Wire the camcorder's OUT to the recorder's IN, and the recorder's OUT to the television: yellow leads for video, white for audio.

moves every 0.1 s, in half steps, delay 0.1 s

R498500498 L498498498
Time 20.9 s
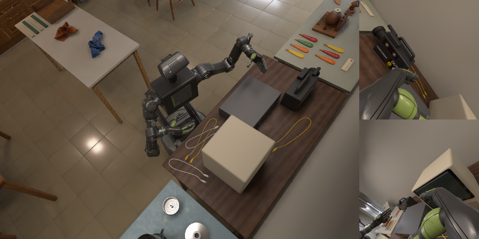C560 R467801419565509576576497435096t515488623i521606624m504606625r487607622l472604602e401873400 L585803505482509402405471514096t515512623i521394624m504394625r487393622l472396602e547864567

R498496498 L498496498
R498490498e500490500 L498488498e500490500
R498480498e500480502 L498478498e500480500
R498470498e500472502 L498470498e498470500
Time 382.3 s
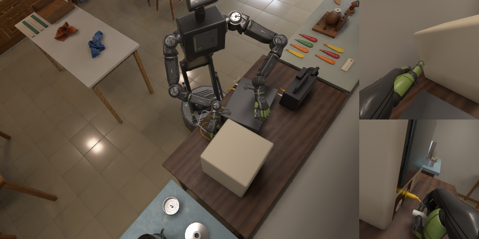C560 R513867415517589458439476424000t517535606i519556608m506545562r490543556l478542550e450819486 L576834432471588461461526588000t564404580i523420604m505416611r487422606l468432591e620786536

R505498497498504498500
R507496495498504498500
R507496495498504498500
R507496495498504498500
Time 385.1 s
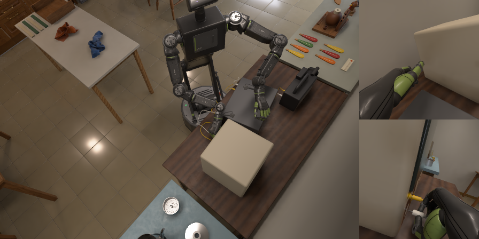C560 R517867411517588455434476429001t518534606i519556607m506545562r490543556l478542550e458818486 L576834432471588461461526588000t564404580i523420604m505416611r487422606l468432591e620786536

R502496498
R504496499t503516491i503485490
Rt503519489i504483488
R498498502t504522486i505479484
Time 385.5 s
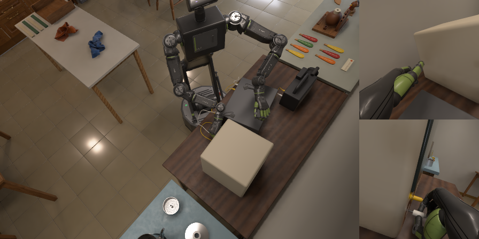C560 R517867410516588455434476429000t517535605i519556607m506545562r490543556l478542550e459818486 L575834432471588461461526588000t564404580i523420604m505416611r487422606l468432591e620786536

Rt504523486i505478483
R500498502
hold
hold
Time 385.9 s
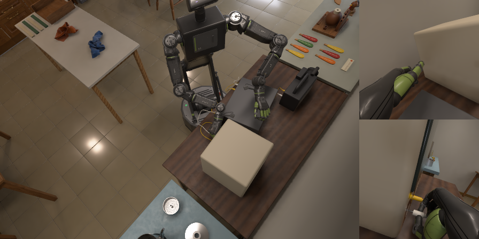C560 R517867410516588455434476429000t517535606i519556607m506545562r490543556l478542550e458818486 L575834432471588461461526588000t564404580i523420604m505416611r487422606l468432591e620786536

hold
Rt505525483i506476481
R497496504t505527481i506476479
R495496505
R497494506t505525483i506476481
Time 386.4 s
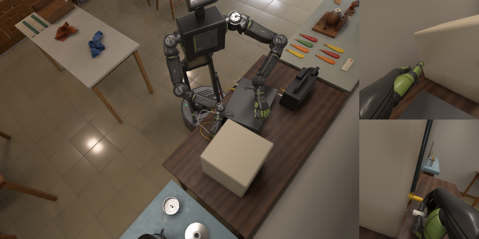C560 R517867411517588455434476429000t517536605i519556607m506545562r490543556l478542550e458818486 L576834432471588461461526588000t564404580i523420604m505416611r487422606l468432591e620786536

R499492506t504521487i505479484r500500499
R501492506t504517490i504482488m500501498r500501498l500501499
R502494502t503513493i503486491
Rt503512494i503487492m500500499
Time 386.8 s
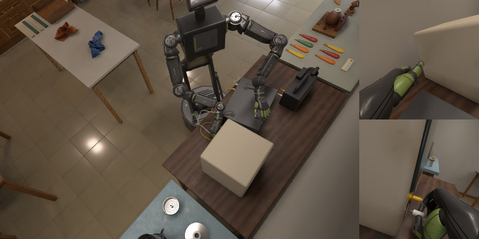C560 R517866412517588455434476429000t518535606i519556608m506546561r490544554l478543550e458818486 L576834432471588461461526588000t564404580i523420604m505416611r487422606l468432591e620786537

R502498498t502512494m500499501r500500501l501499501
R503498496
R503498496
R502498498
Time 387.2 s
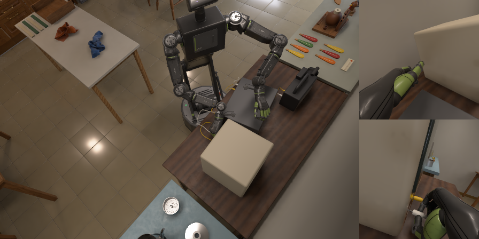C560 R518866411516588455434476429001t518535606i519556608m507545561r490544555l478542550e459818486 L576834432471588461461526588000t564404580i523420604m505416611r487422606l468432591e620786536

Rt502516492i503485490m500500501r500499500
Rt503519490i504483488
Rt504521487i505480485
Rt504524484i505478482
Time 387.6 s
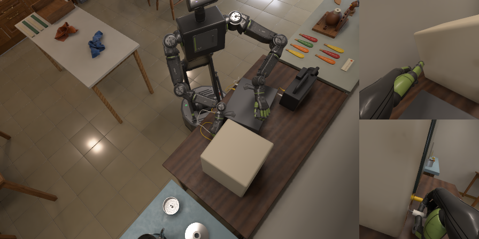C560 R518866411516588455434476429000t517535606i519556608m506545562r490543556l478542550e459817486 L575834432471588461461526588000t564404580i523420604m505416611r487422606l468432591e620786536

R504496499t505527481i506476479
R511494496498504500500
R515494494498506500500
R517494494500504500500
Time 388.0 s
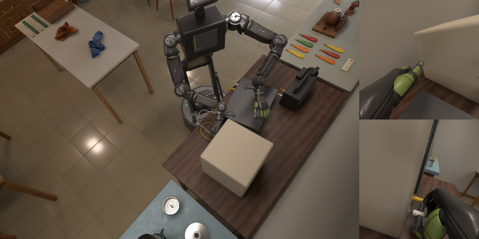C560 R519866410515588454432475430000t517536606i519556607m506545562r490543556l478542550e462817486 L575834432471588461461526588000t564404580i523420604m505416611r487422606l468432591e620786536

R519492493500504498500
R522490491498504498500
R521490493
R519490495
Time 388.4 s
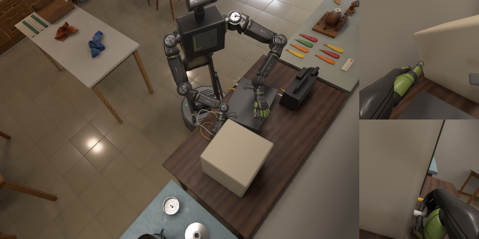C560 R520866409513588454430476433000t515536605i519556607m506545562r490543556l478542550e466816486 L575834432471588461461526588000t564404580i523420604m505416611r487422606l468432591e620786536

hold
R516490498
hold
R514492500
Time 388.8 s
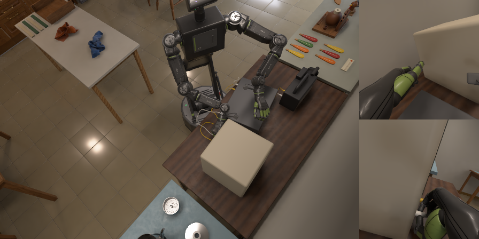C560 R520866409513588454430475433000t515536605i519556607m506545562r490543556l478542550e467816486 L575834432471588461461526588000t564404580i523420604m505416611r487422606l468432591e620786536

R508492503t508525483i506476480
R505494505t504513493i503487492
R507494505500500500500t499500500i500499500
Rt500498500i500502500
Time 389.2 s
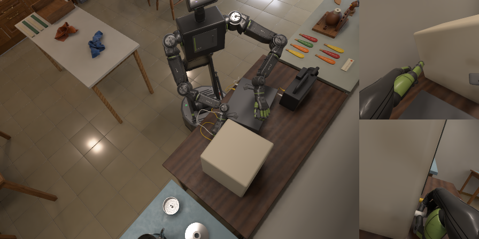C560 R520866409514587453430476433000t516536606i519556608m506545562r490543556l478542550e466816486 L576834432471588462461526588000t564404580i523420604m505416611r487422606l468432591e620786536

Rt500495501i500503499
Rt501492500i499507499m500499503r500498502l500499502
Rt501495500i499506499m500498507r500499503l500499503
Ri499505499m500499509r500498507l501498506
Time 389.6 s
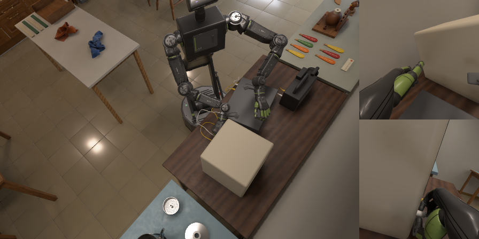C560 R522865409514587454430476433009t515530606i518563608m506544564r490542557l478541552e467816486 L576834432471588461461526588000t564404580i523420604m505416611r487422606l468432591e621786537

Rt502500500i500501500l500499503
R495488503m500500505
R497474510r500500502l500500502
R492462515501500496500i500499500r500500502
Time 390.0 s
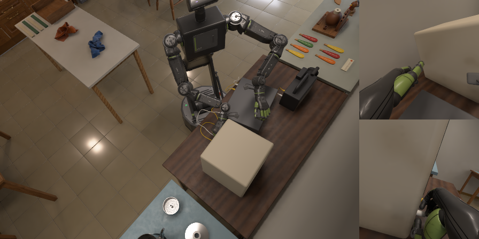C560 R522864410514587454430476433011t517529606i517566608m507543573r490540563l478540555e465816486 L576834432471588461461526588000t564404580i523420604m505416611r487422606l468432591e620786537

R485452522503500492500r500500502
R478448523504498486500r500500502l500500502e449500490
R474450522504498484500
R473458520506500485500
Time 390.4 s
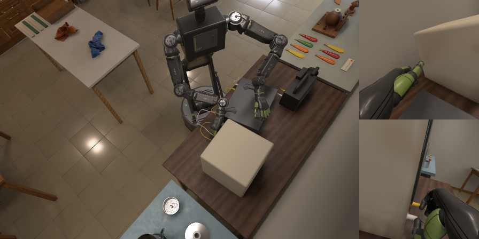C560 R519854414521587456429482432010t518529606i517565607m507543574r490540565l478540558e454817484 L576834432471588461461526588000t564404580i523420604m505416611r487422606l468432591e620785536

R480468515506500489500l501499501
R487480508501500494500
R493492505500500498500
hold
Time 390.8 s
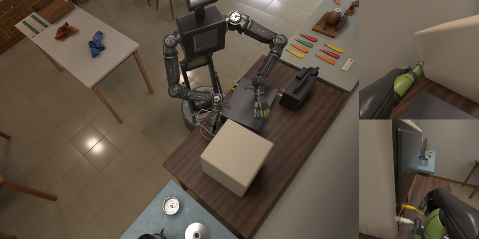C560 R515848417527587458428489432010t518529606i517565607m507543574r490540566l479539560e449817485 L575834432471588461461526588000t564404580i523420604m505416611r487422606l468432591e620786536

hold
R498498498500498498500
R494506485503496490500
R488514470509492483500
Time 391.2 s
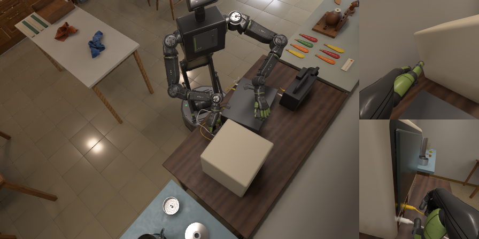C560 R515849416530586460429492430010t518529606i517565607m507543574r490540566l479539560e448817485 L576834432471588461461526588000t564404580i523420604m505416611r487422606l468432591e620786536

R482522455516488476500
R478528446519486470500
R478532444519486468500
R483534451518488472500e486486488
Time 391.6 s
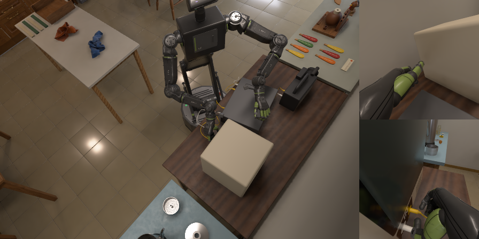C560 R512855405551583475437516424010t518529606i517565607m507543574r490540566l479539560e443816484 L575834432471588461461526588000t564404580i523420604m505416611r487422606l468432591e620786536

R493532469511492481500
R502530488505496491500
R506526501
R505518505
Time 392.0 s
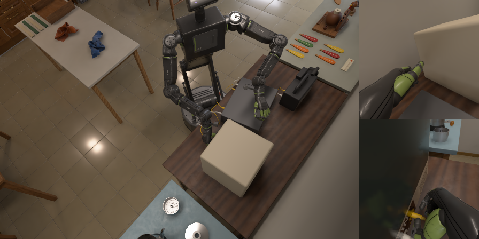C560 R513862401559579482442526423010t518529606i517565607m507543574r490540566l479539560e443815483 L575834432471588461461526588000t564404580i523420604m505416611r487422606l468432591e620786537

R505514505
R504512503
R502508502
Rt500505500i501495500
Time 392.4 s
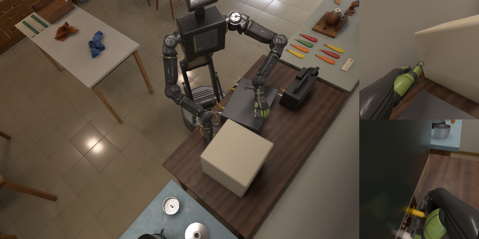C560 R514865401559579482442526423010t518529606i517565607m507543574r490540566l479539560e445816484 L576834432471588461461526588000t564404580i523420604m505416611r487422606l468432591e620786537

hold
Ri501495500
Ri500495500
Ri499500500
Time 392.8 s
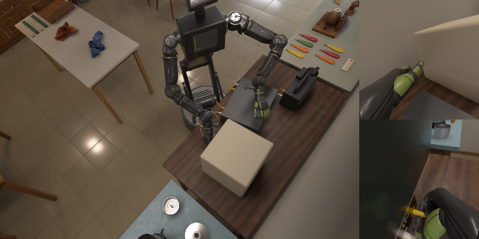C560 R514865401559579482442526423002t518534606i518560608m507543574r490540566l479539560e445816484 L575834432471588461461526588000t564404580i523420604m505416611r487422606l468432591e620786536

Rt500501500
Rt500503501
Rt500503500
Rt500503500
Rt500503497i501494497
Rt502512492i503486492m500500497r500500497l500500498
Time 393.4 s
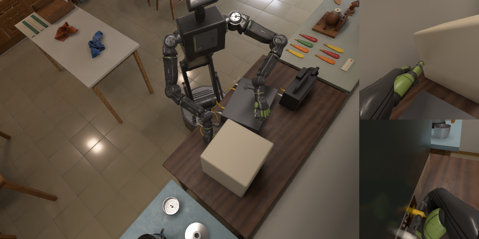C560 R514865401559579482442526423000t518537607i518561608m507543574r490540566l479539560e445816484 L575834432471588461461526588000t564404580i523420604m505416611r487422606l468432591e620786537

Rt503519487i505480487l501500497
Ri504481488m500500497r500500497
Rt502516490i503483490m500500497r500500497l501501497
Rt502513492i503486492m500500497r500500497
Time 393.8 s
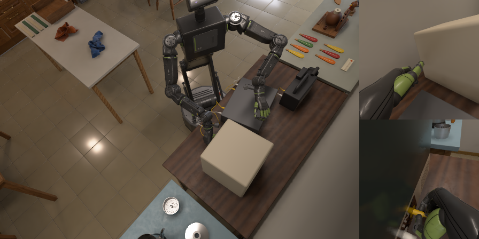C560 R514865401559579482442526423000t518537606i518559607m507543570r490540563l479539557e445816484 L575834432471588461461526588000t564404580i523420604m505416611r487422606l468432591e620786536

Rt502511493i503487493m500500497r500500497l500500498
Rm500500497r500500497l500500498
Rt501513492i501486491m500500497l500500498
R504496501t501516490i497484489m500500497r499501498l500501498
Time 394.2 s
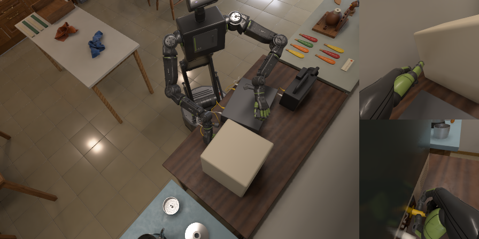C560 R513866401558579482441526423000t519536606i526559608m507543566r491540559l479540554e445816484 L575834432471588462461526588000t564404580i523420604m505416611r487422606l468432591e620786536

R508496499498502500500t502519488i497482488l500501498
R510498499500504500500t504521485i500480485m500501498r500501499
R510498498500504500500t505523483i504477483r500501499l500501499
R513498496500504498500t507525481i506475481m500501499
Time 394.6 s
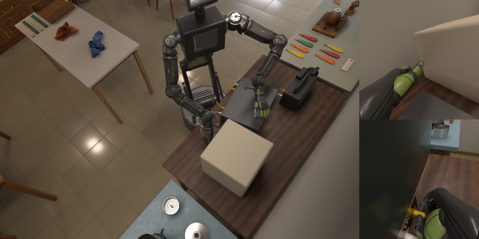C560 R514865400558579481440526425000t516537605i518559608m507544564r490541557l479541552e447816483 L575834432471588461461526588000t564404580i523420604m505416611r487422606l468432591e620786536

Rm500501499r500501499
R511496496i506475480r500501499
R509494495498500500500
hold
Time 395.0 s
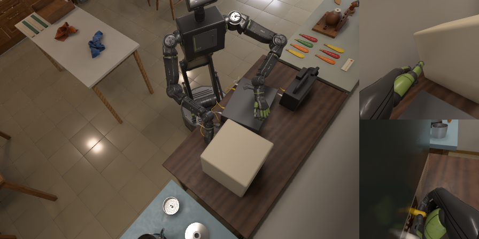C560 R515865400558579480438526426000t516538605i518559608m507545562r490542556l478541551e448816483 L575834432471588461461526588000t564404580i523420604m505416611r487422606l468432591e620786536

hold
R506496499
R504496501t505519488i505480486
Rt502507496i502492496
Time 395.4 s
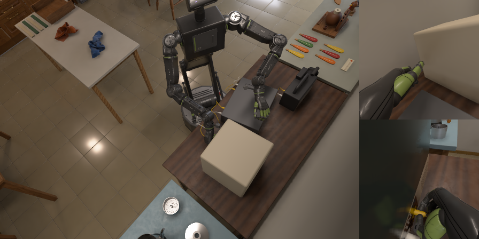C560 R515865400558579479438526426000t516538605i518559608m507545562r490542556l478541551e448816483 L575834432471588461461526588000t564404580i523420604m505416611r487422606l468432591e620786536

Rt500499500i500501500
Rt500496500i500503500
R504496501t500494501i499505500
Rt501492501i499505500m500499505r500500503l500499501
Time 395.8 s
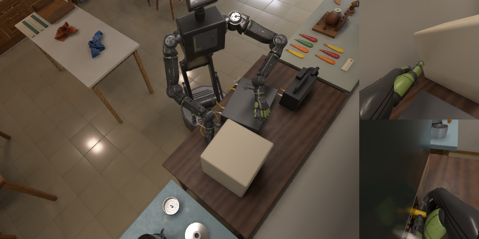C560 R516865400558579479438526426004t516535605i518563608m507545562r490542556l478541551e448816483 L576834432471588461461526588000t564404580i523420604m505416611r487422606l468432591e620786536

Ri499505500m500498507r500499504l500498505
Rt501497501i500501500m500498508r500498507l500499504
R496494501m500500506l500499503 L499496506500498500500
R490478502m500501504r500499505l500500502 L501496520504490503500
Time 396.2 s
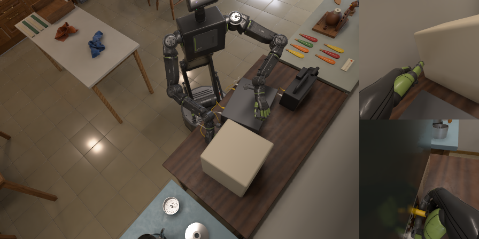C560 R516865400558579479438526426010t517529606i518566608m507543571r490540563l478540555e448816483 L576834432471588461460526588000t564404580i523420604m505416611r487422606l468432591e621786537

R479458503t500498500i500501500m500501503r500500502 L505494537507482505500
R464444511i500501500r500500502l501500502 L506492555513472508500
R452434523t500496500i499503500e439488499 L508490570515464510500
R454430548498496500500t500497500l500500502e428492507 L508488580516460513500
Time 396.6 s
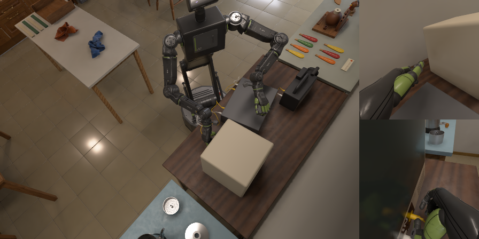C560 R508854402558579479438525426013t517527606i517567608m507544574r490540566l479539558e438815483 L578833444473589463441516580000t564404580i523420604m505416611r487422606l468432591e623786542

R463432571494492501500t500496500i500504500l500500502e429498518 L511490589518454517500
R482440592491490503500i500503500e438504523 L512490593515452518500
R499446605489488504500t499496500i499504500e454506523 L512490593515452520500
R506452608489486504500e464508523 L513490589513454522500
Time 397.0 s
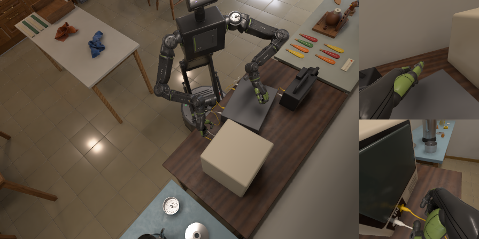C560 R503840421557579478443519420020t517523606i517571608m507544574r490540566l479539560e424815488 L580831463474589464416498554000t564404580i523420604m505416611r487422606l468432591e626785549

R509452604489486504500t499496500i499503500e473504518 L514490585511456522500
R508456596490488502500i500502500e480504515 L511492576509460520500
R506464582491490503500i500502500e486504510 L507492564506466515500
R503472563494492501500 L505494547504474513500
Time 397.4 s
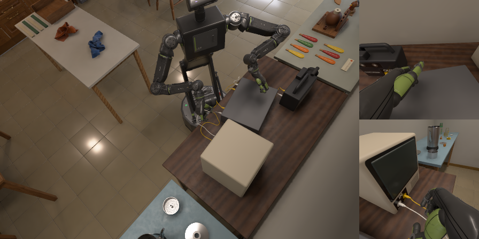C560 R505831442557578476450510414025t516519606i516575608m507544574r490540566l479539560e419816492 L583829480472587460405482527000t564404580i523420604m505416611r487422606l468432591e629784556

R502480543496494499500 L503496533503482509500
R501490522498496500500 L499498518501492504500
L499498506
R500498502
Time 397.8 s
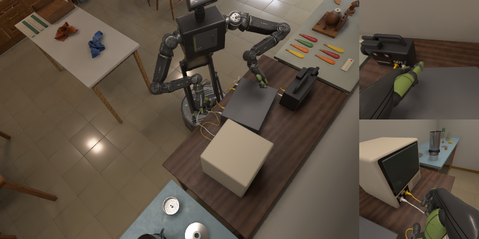C560 R505829448558578476452509413026t516519606i516575608m507544574r490540566l479539560e418817493 L584829484472587459404478519000t564404580i523420604m505416611r487422606l468432591e629783559

hold
hold
hold
hold
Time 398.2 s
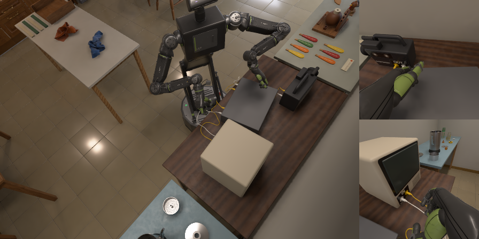C560 R505828448558578476452509412026t516519606i516575608m507544574r490540566l479539560e418817492 L584829484472587459404478519000t564404580i523420604m505416611r487422606l468432591e629783559

hold
hold
hold
hold
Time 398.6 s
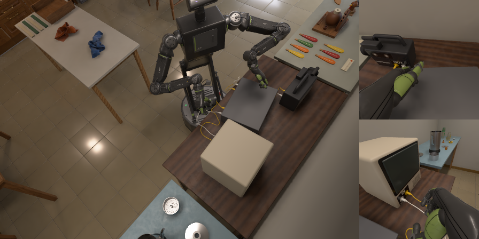C560 R505828448558578476452509412026t516519606i516575608m507544574r490540566l479539560e418817492 L584829484472587459404478519000t564404580i523420604m505416611r487422606l468432591e629783559

done
